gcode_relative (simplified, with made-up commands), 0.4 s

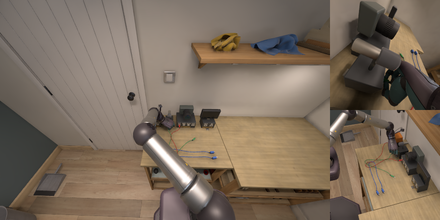R 627 137 31, 14 -2 -99, -16 -99 0, 0, tips 13 37 105, 18 57 108, 7 45 63, -10 43 56, -22 42 51. Base. Camera 24 158 801, 73 2 -68, 3 -100 0

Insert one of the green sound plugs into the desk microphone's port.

G91 G1 X-8.3 Y-0.8 Z-1.4 A0.0 B0.0 C2.8 S0.0
M100 (base) 0.5 0.0 0.0
